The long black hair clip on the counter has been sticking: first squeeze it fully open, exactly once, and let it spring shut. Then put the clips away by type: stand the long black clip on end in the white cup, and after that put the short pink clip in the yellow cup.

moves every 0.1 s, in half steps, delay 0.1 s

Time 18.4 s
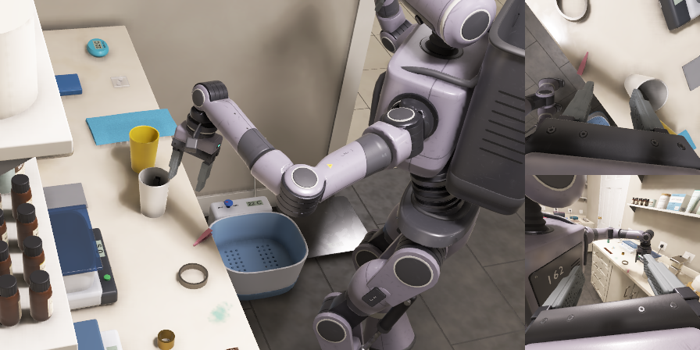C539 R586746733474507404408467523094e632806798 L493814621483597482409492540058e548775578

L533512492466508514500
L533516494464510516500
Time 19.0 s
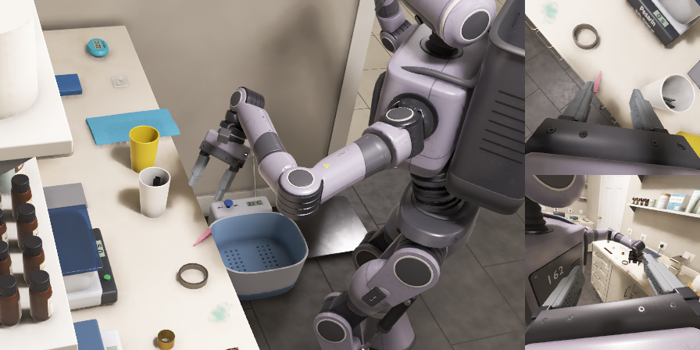C539 R586746733474507404408467523094e632806798 L503818619464580451415494552058e548777578

L521520492470508512500e482466518
L519524490472506511500e479466524
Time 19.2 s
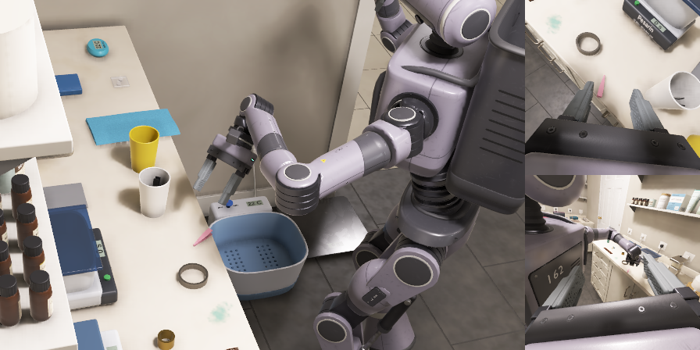C539 R586746733474507404409467523094e632806798 L506820618459571443417496556058e546774580

L514528488477506509500e481474524
L506532485483504508500e485490520
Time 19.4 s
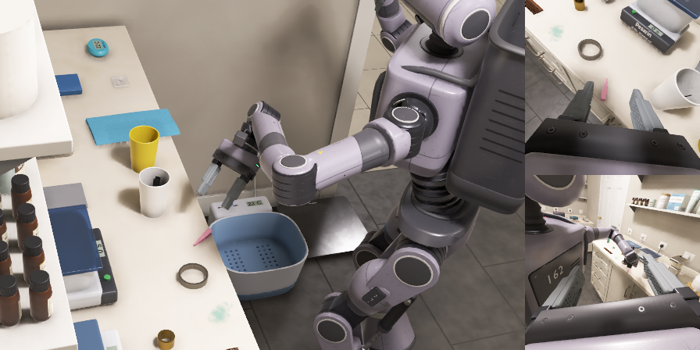C539 R586746733474507404408467523094e632806798 L508822617454563438419498558058e544771582

L501524488489502505500e493500509
Le498502504
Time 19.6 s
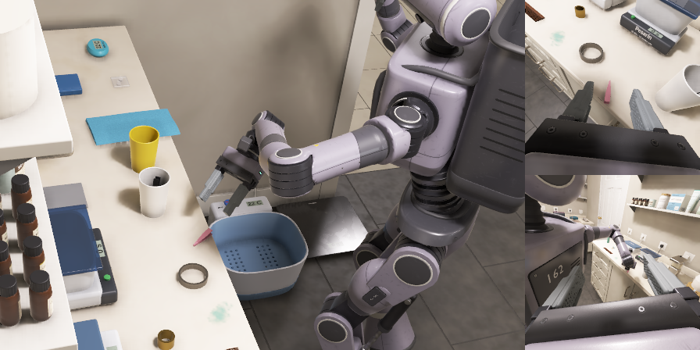C539 R586746733474507404408467523094e632806798 L508825616451559435420499560058e543769584

L500502500
hold
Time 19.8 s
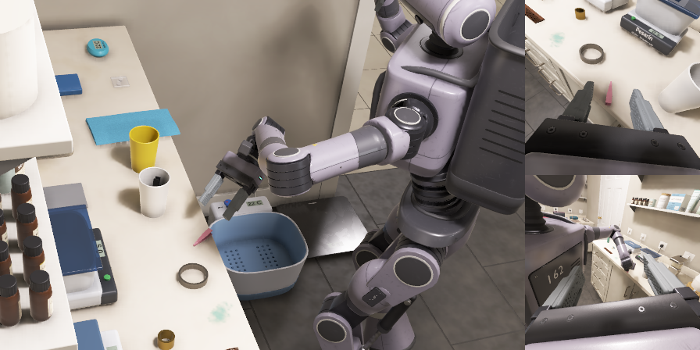C539 R586746733474507404408467523094e632806798 L508827615450556433420500560058e542769585

hold
hold
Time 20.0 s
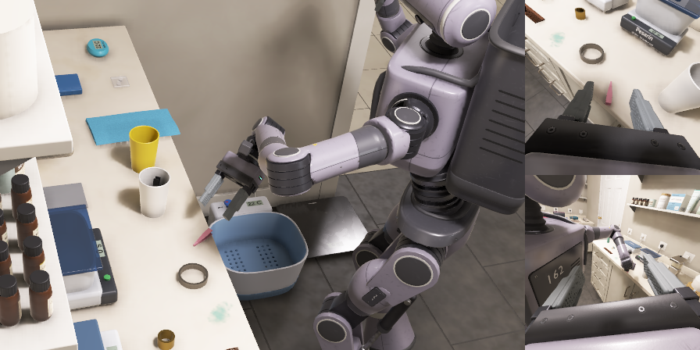C539 R586746733474507404408467523094e632806798 L508827615450556433420500560058e542769585

L495514493500500498472
L492530487
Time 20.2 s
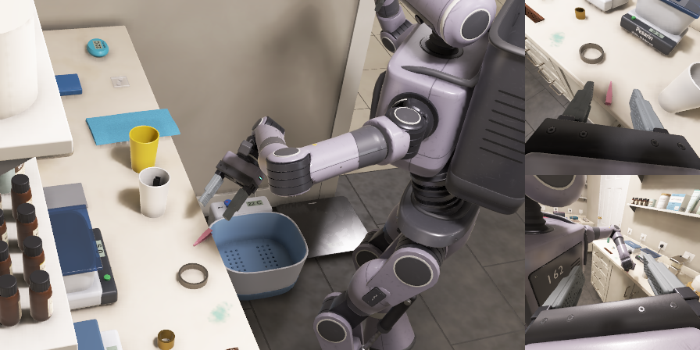C539 R586746733474507404408467523094e632806798 L508827615450556434420500560058e542769585

L490540485
L490540487
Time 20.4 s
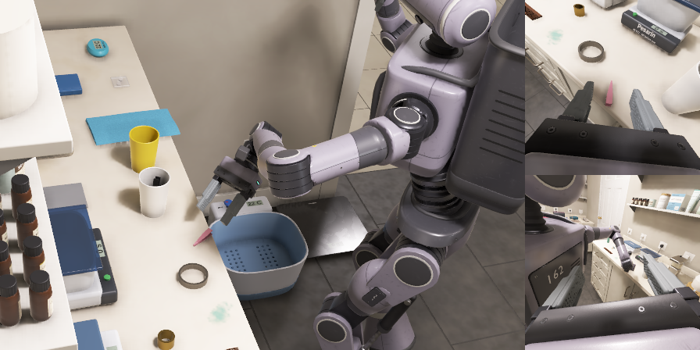C539 R586746733474507404408467523094e632806798 L507831614451556433420501560058e542770585

L491534489500502500500
L495528491
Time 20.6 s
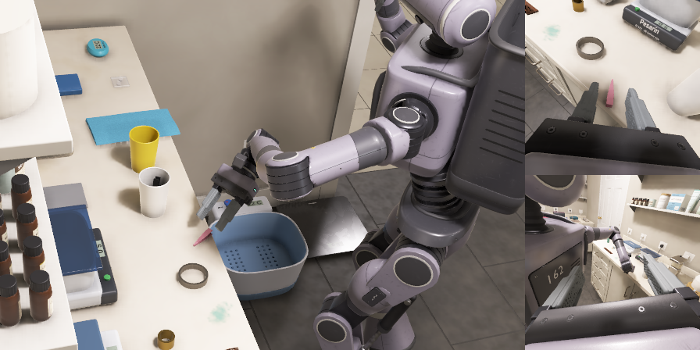C539 R586746733474507404408467523094e632806798 L506835612451556433420501560031e543772585

L497524494
L498518498
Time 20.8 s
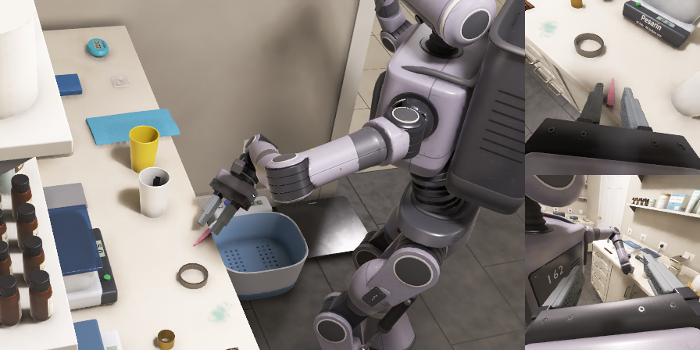C539 R586746733474507404408467523094e632806798 L506838611450556434420501560030e543773585

L498512500
L500506500502500500478
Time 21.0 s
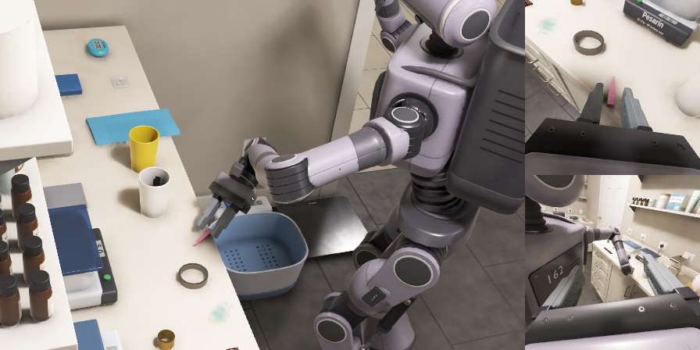C539 R586746733474507404408467523094e632806798 L506840611450556434420501560030e542774585

hold
L500500500
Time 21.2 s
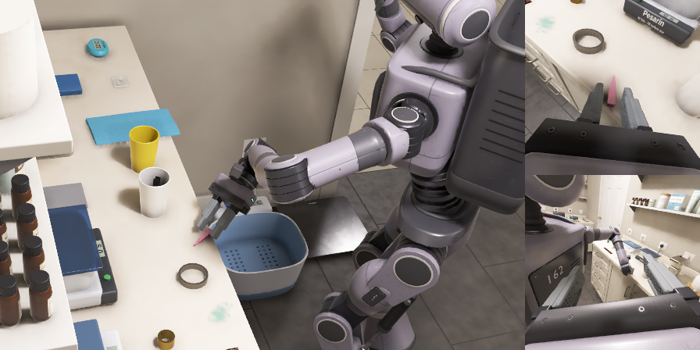C539 R586746733474507404408467523094e632806798 L506840611450557434420500560030e542774585

hold
hold
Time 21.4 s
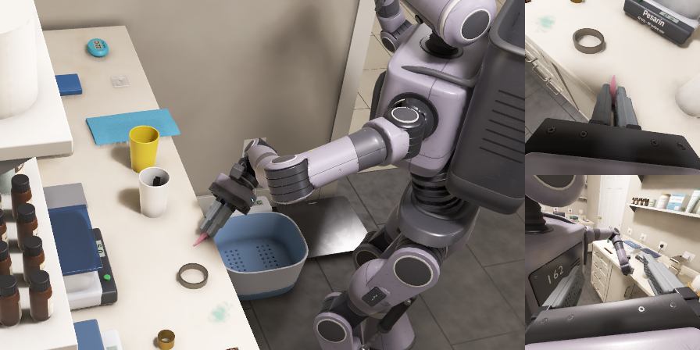C539 R586746733474507404408467523094e632806798 L506840611450557434420500560011e543774585

hold
L500500500500500500496
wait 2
L500482500
L500462504
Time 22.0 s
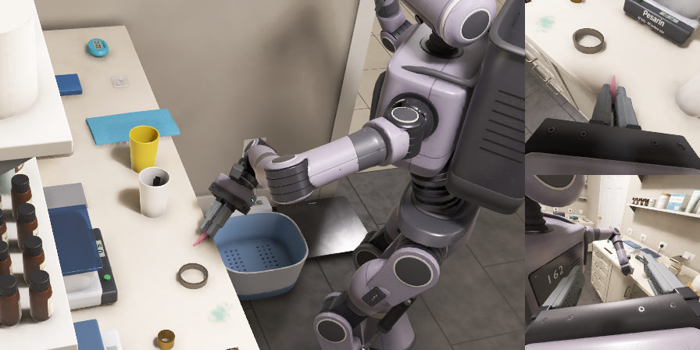C539 R586746733474507404408467523094e632806798 L505840611450557434420500560011e543774585

L495442511500502498500
L490430519502504496500
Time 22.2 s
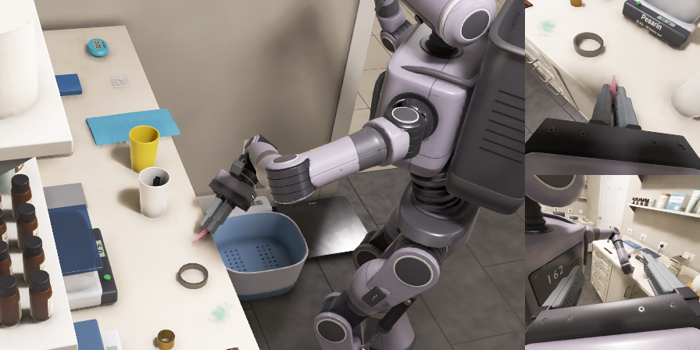C539 R586746733474507404408467523094e632806798 L505836611450557434420500560011e543773584

L480422534507508489500
L472420547512514483500
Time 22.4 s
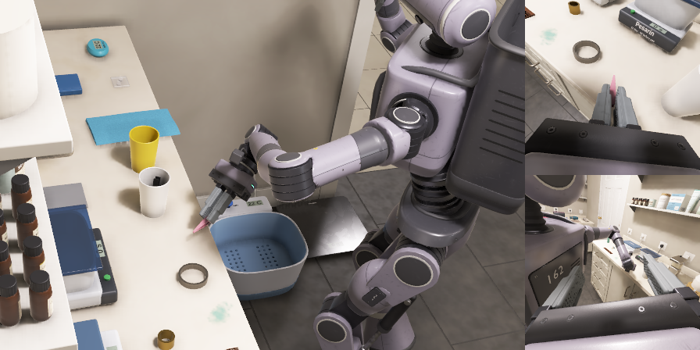C539 R586746733474507404408467523094e632806798 L504829613450558436421501562011e544770583

L462424562517518478500e495460509
L457436569519520476500e487462523
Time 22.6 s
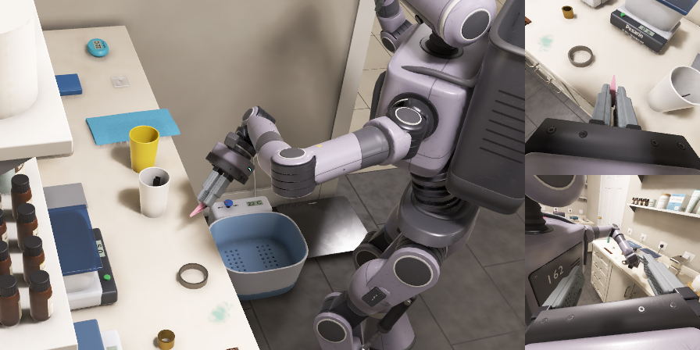C539 R586746733474507404408467523094e632806798 L501821618451564440424503565011e544767583

L455446575519520476500e482468532
L452456577519520476500
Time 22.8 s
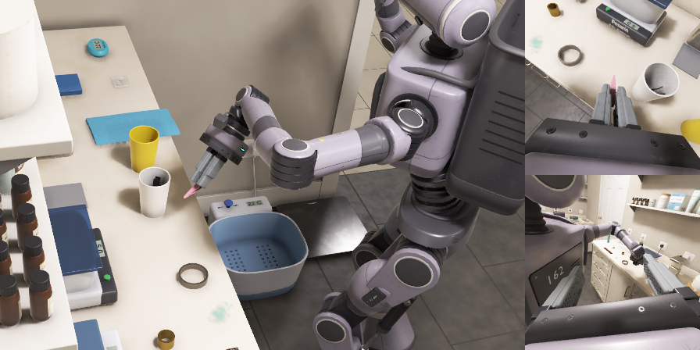C539 R586746733474507404408467523094e632806798 L497814625453572448429505571011e543763585

L450462579519520476500
L446466580519520476500
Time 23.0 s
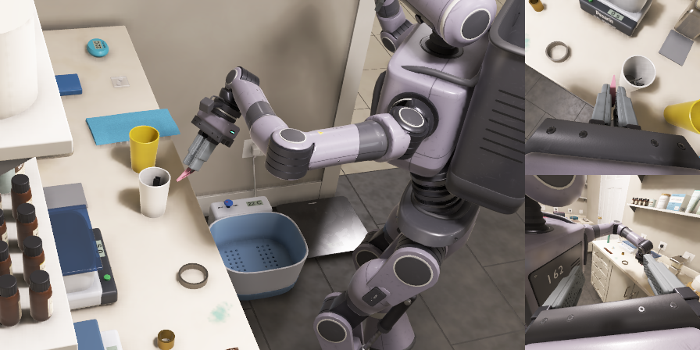C539 R586746733474507404409467523094e632806798 L492809633457579457435506576011e540760589

L446472580519520478500
L446480580519520478500
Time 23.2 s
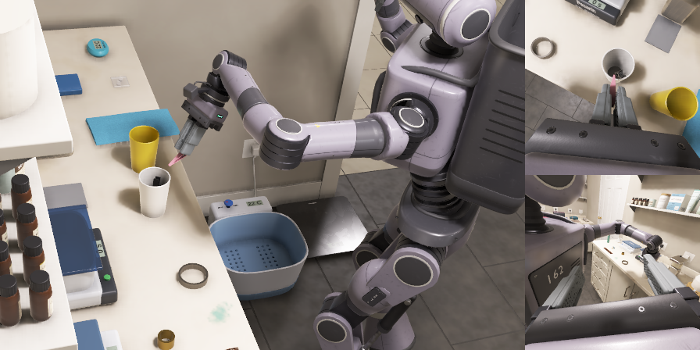C539 R586746733473507404408467523094e632806798 L486805642462586466441506581011e537758595

L444486582519522476500
L444490580519520478500
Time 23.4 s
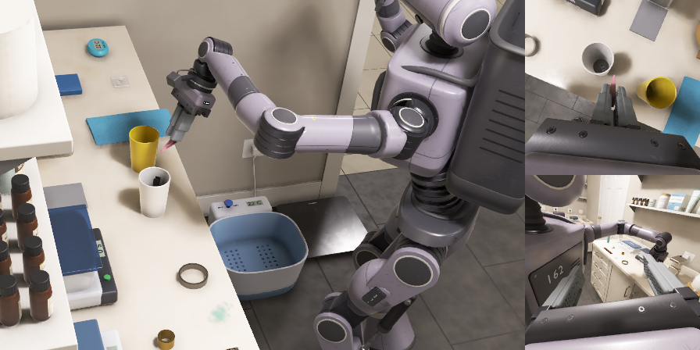C539 R586746733473507404409467523094e632806798 L481803650467591474447505585011e535757602

L449496574517518480500
L454502565512514485500
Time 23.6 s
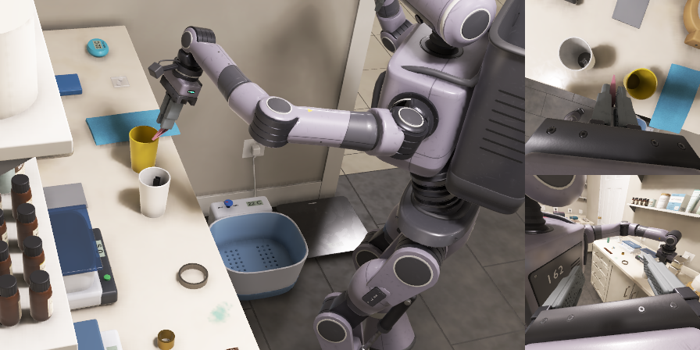C539 R586746733473507404409467523094e632806798 L476802657472594481453504588011e532757611

L463510552507510491500
L476516535504504497500
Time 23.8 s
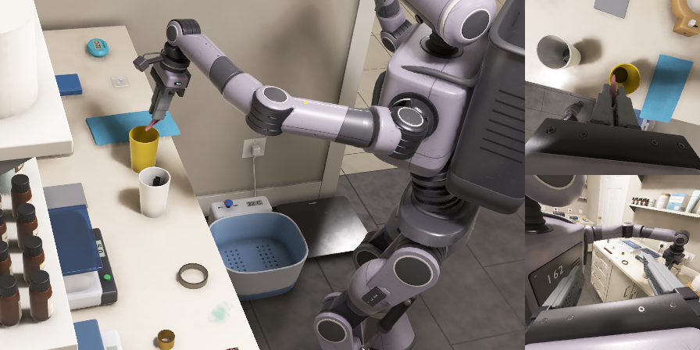C539 R586746733473507404409467523094e632806798 L470802666479597489459501591011e531757620

L488512519
hold
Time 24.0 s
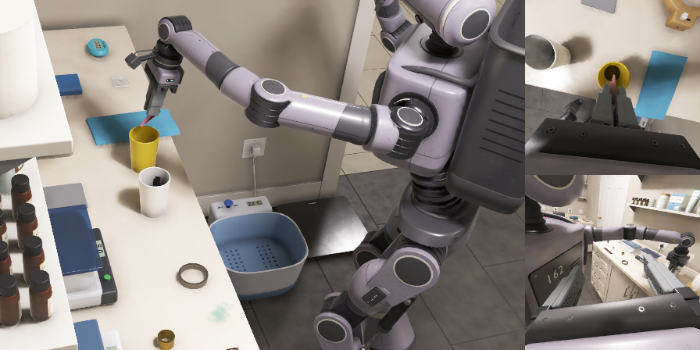C539 R586746733473507404408467523094e632806798 L467803670481598492461500592011e530758627

hold
hold
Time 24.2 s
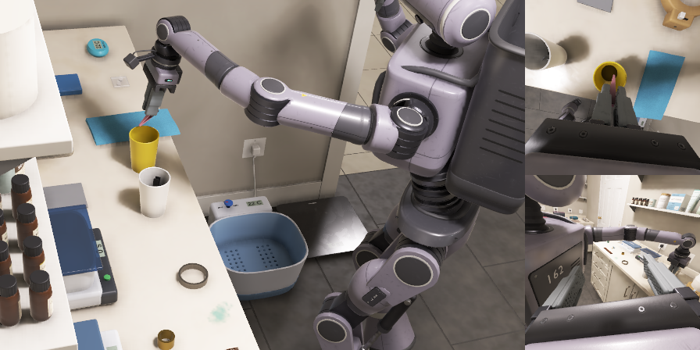C539 R586746733473507404408467523094e632806798 L466804671481598492461500592011e530758628

hold
L497518496501500494500
L493536491503500488500
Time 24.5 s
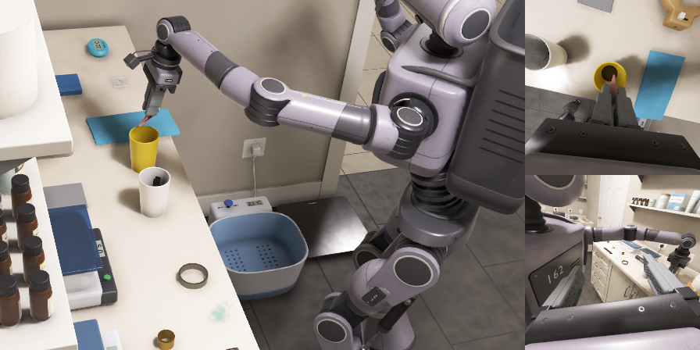C539 R586746733473507404408467523094e632806798 L466804671480598492461500592011e530758628

L491550491506500483500
L489552491508500481500
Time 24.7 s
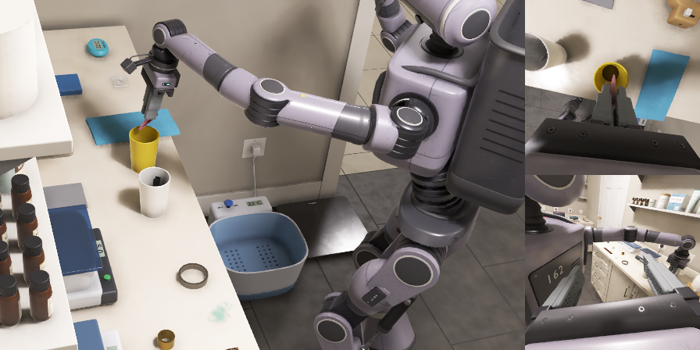C539 R586746733474507404409467523094e632806798 L466806671483598492461501592011e530760629

L493554493508500485500
L495552495505500491500
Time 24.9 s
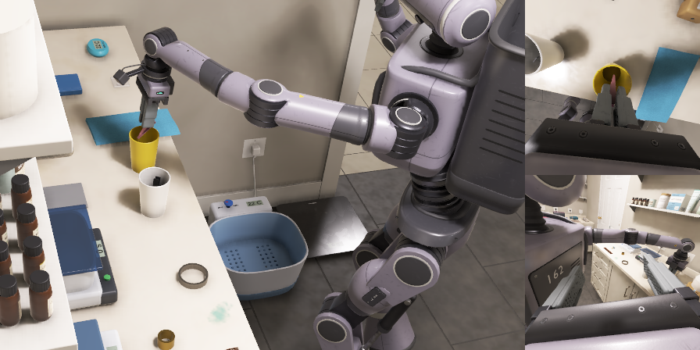C539 R586746733473507404408467523094e632806798 L465812670490599495461501592011e530763633

L496548498503500494500
L498544500
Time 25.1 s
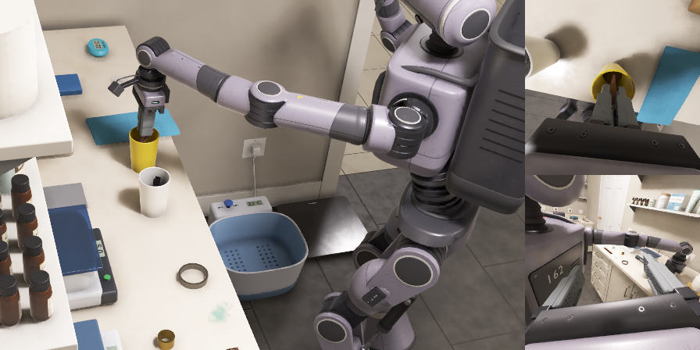C539 R586746733473507404408467523094e632806798 L464819669496600498461500592011e530766636

L500540500
L500534500
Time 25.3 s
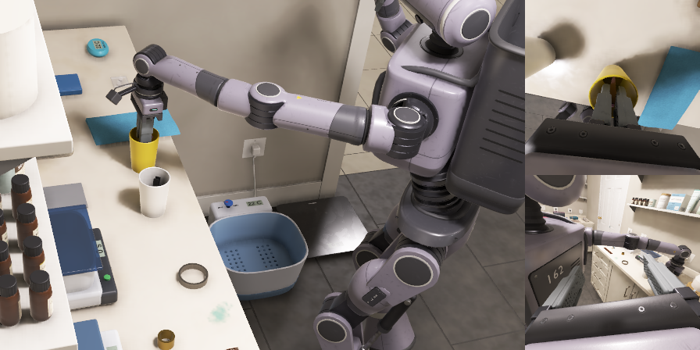C539 R586746733474507404408467523094e632806798 L464824669497600499461500592011e530768638

L500530500
L500526500
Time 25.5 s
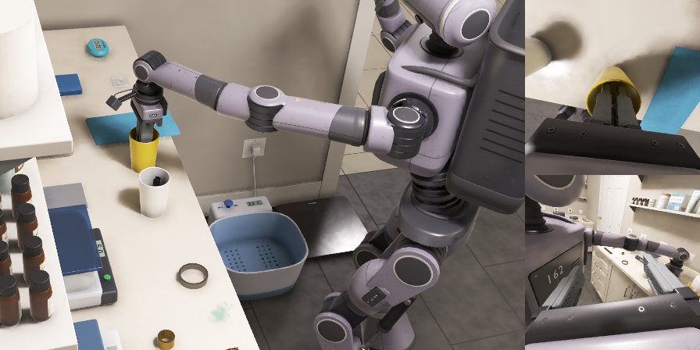C539 R586746733474507404408467523094e632806798 L464827669497600499461500592011e530770638

L500520500
L500514500
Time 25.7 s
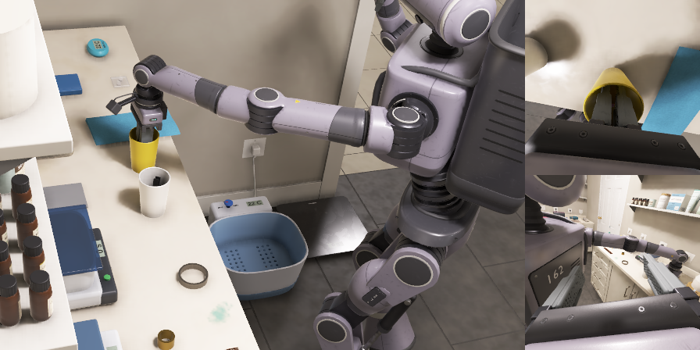C539 R586746733474507404408467523094e632806798 L464830669497600499461500592011e531771638

L500508500
hold
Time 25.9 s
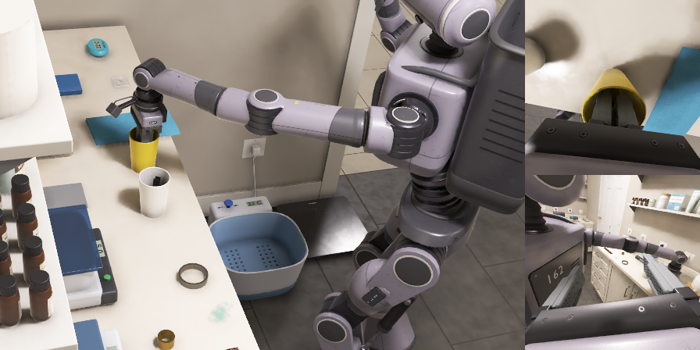C539 R586746733474507404408467523094e632806798 L464832669497600499461500592011e531772638

hold
hold
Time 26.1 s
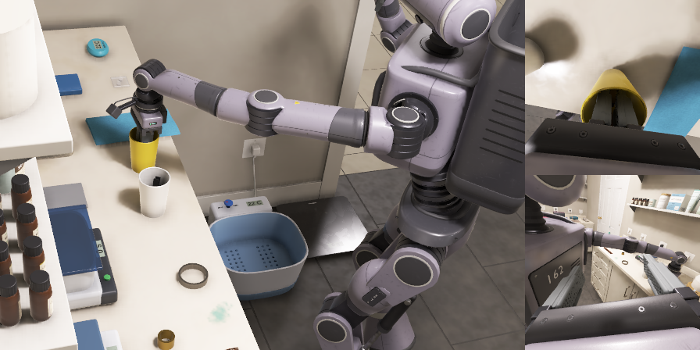C539 R586746733474507404408467523094e632806798 L464832669497600499461500592011e531772638

L500500500500500500510
L500500500500500500506
hold
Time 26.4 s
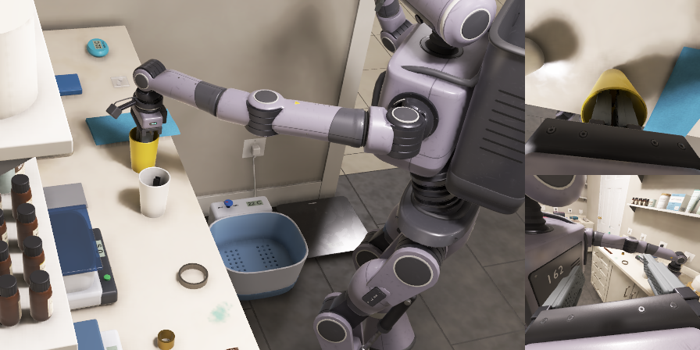C539 R586746733474507404408467523094e632806798 L464832669497600499461500592011e531772638

hold
hold
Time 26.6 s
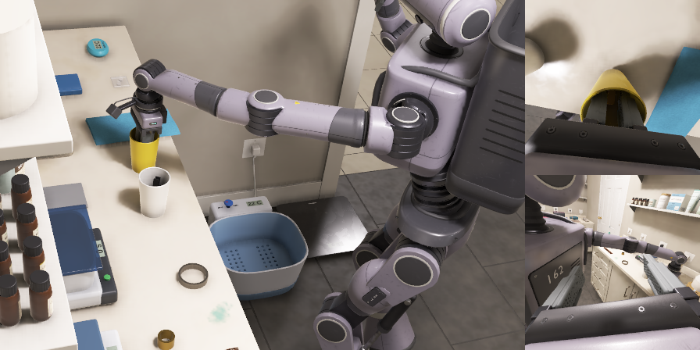C539 R586746733474507404408467523094e632806798 L464832669497600499461500592021e531772638

hold
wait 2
L500480500
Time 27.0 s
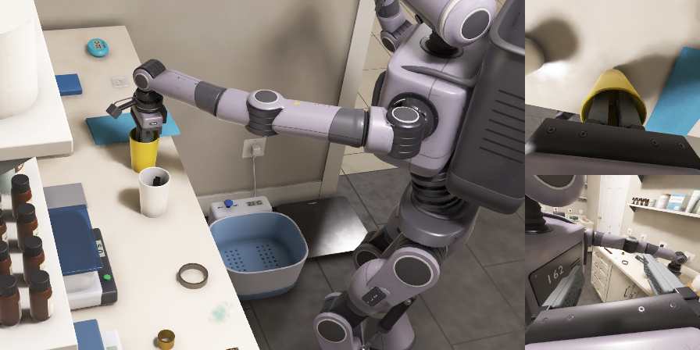C539 R586746733474507404408467523094e632806798 L464832669497600499461500592017e531772638

L500458500
L502434500
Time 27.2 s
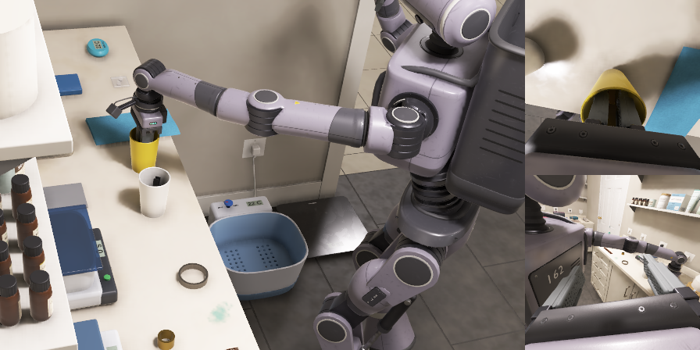C539 R586746733474507404408467523094e632806798 L464832669497600499461500592017e531772638

L504422502498500502540
L506424501495500511540
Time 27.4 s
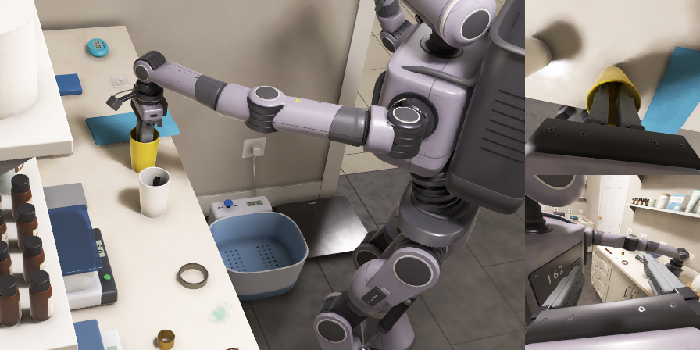C539 R586746733474507404408467523094e632806798 L464827669497600499461500592017e530769637

L506436497491500521540
L509452493488500529540
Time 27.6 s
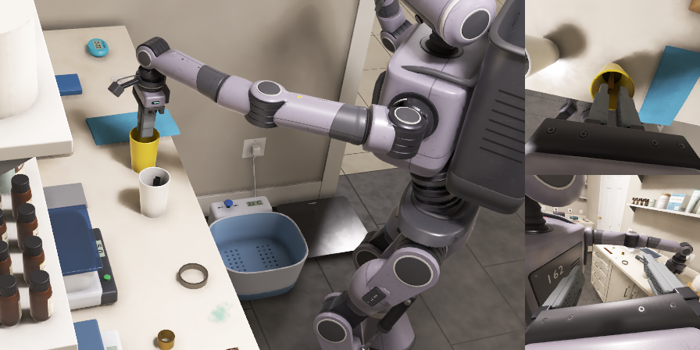C539 R586746734474507404408467523094e632806798 L465816669494600497461500592017e530764634

L511460495486500533540
L515466496486500535537
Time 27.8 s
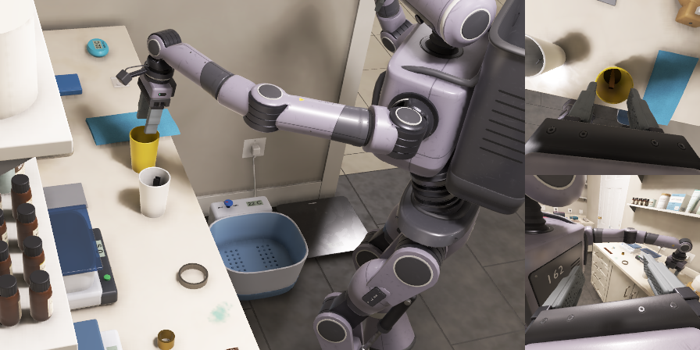C539 R586746733474507404408467523094e632806798 L465811668483598493461500592057e530761626

L515466494486500535500
L515468492486500535500e506474468
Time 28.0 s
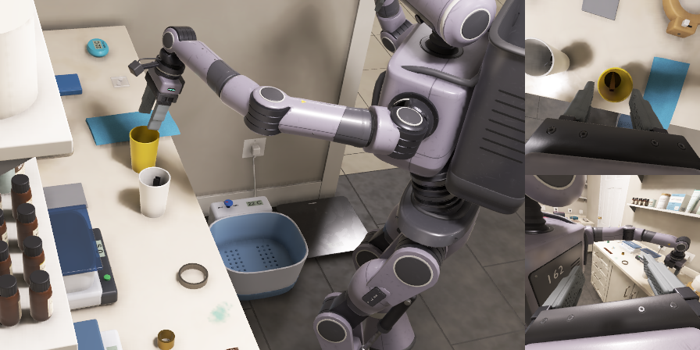C539 R586746733474507404408467523094e632806798 L467807668471595487461500592057e530759621

L517468494486500535500
L517470494486500531500
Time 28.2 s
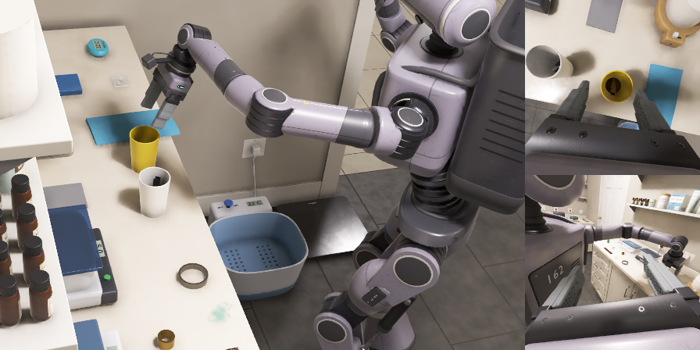C539 R586746733474507404408467523094e632806798 L468803667459589482461500592087e531757617

L515474492489500527500
L513476492489500523500
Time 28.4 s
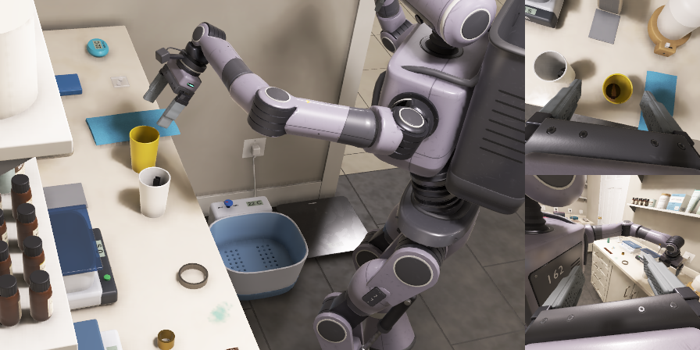C539 R586746733474507404408467523094e632806798 L470800666448583478461500592094e532755614

L513480494492500517500
L508486497
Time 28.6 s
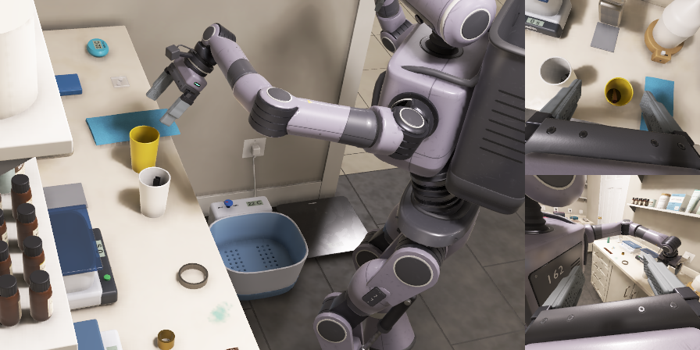C539 R586746733474507404408467523094e632806798 L471798666443578476461500592094e533753613

hold
hold
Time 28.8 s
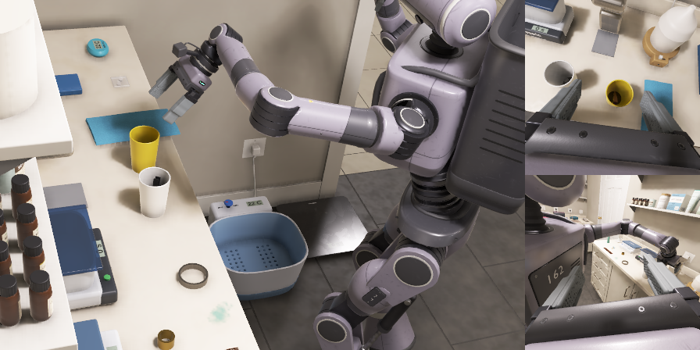C539 R586746733474507404408467523094e632806798 L473796665438574474461500592094e533753612

hold
hold
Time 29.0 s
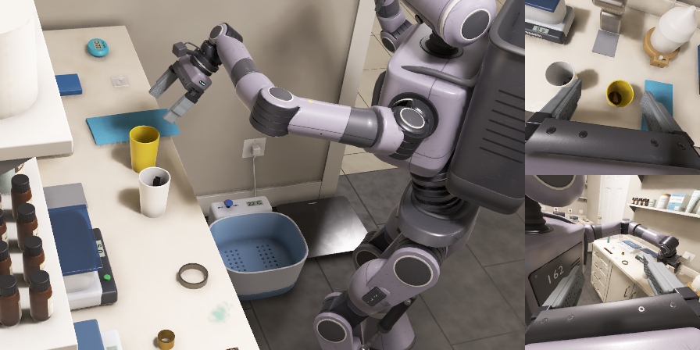C539 R586746733474507404408467523094e632806798 L473796665438574474461500592094e533753612

hold
hold
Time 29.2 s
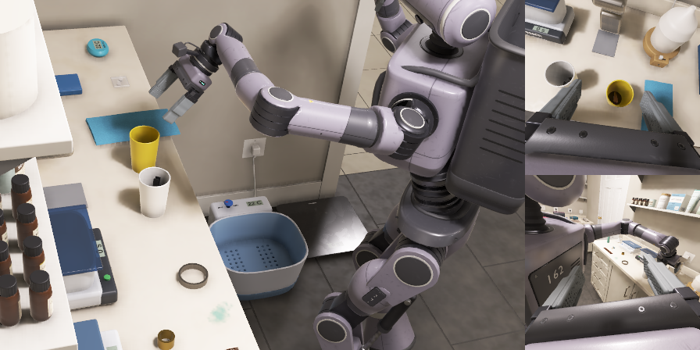C539 R586746733474507404408467523094e632806798 L473796665439574474461500592094e533753612

hold
hold
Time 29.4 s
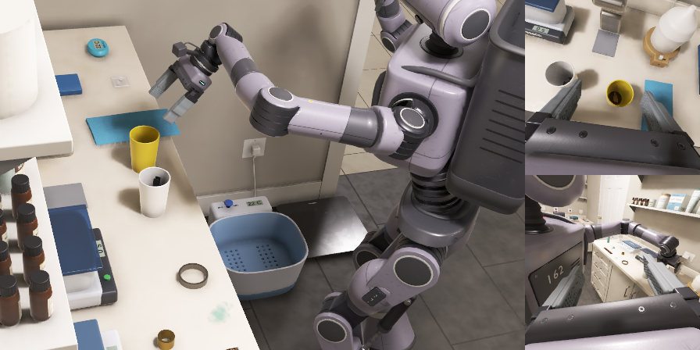C539 R586746733474507404408467523094e632806798 L473796665439574474461500592094e533753612

hold
hold
